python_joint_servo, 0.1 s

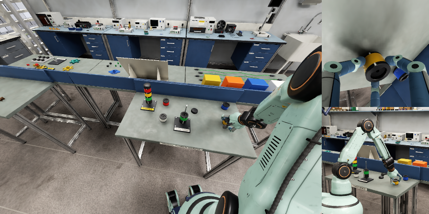R joints 46 23 124 99 19 -119, 378 -327 896, 49 -16 -86, 81 -27 52, 45, tips 0 -30 146, 27 15 146, -27 15 146. Torso joints 254. Base. Camera 52 195 1501, 66 -13 -74, -19 -98 0
arm.servo_j([0.796, 0.407, 2.170, 1.722, 0.339, -2.081])
arm.gripper.move(0.045)
arm.move_thumb(0.000, -0.030, 0.146)
arm.move_index(0.027, 0.015, 0.146)
arm.move_middle(-0.027, 0.015, 0.146)
torso.move(0.254)
base.move(0.000, 0.000, 0.000)

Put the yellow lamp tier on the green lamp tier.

arm.servo_j([0.799, 0.378, 2.171, 1.643, 0.337, -1.999])
arm.gripper.move(0.031)
arm.move_thumb(0.000, -0.024, 0.143)
arm.move_index(0.015, 0.010, 0.142)
arm.move_middle(-0.015, 0.009, 0.142)
